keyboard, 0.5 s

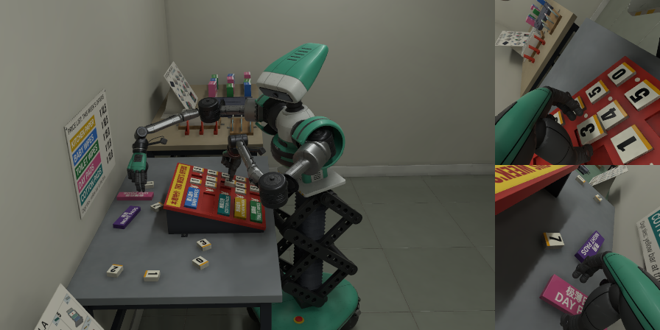R -462 909 1853, 0 100 -1, -3 -1 -100, 57, tips 15 11 124, 24 82 126, 7 83 125, -10 40 66, -21 39 59. L -82 855 1824, -26 97 0, -2 0 -100, 45, tips 15 -17 124, 24 -77 125, 6 -78 125, -10 -41 65, -21 -40 59. Base. Camera 967, -1 41 91, 100 2 0

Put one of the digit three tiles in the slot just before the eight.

L> d14 r1 s8 k1 e1 j1 z2 ring 0 1 1 little 0 1 1
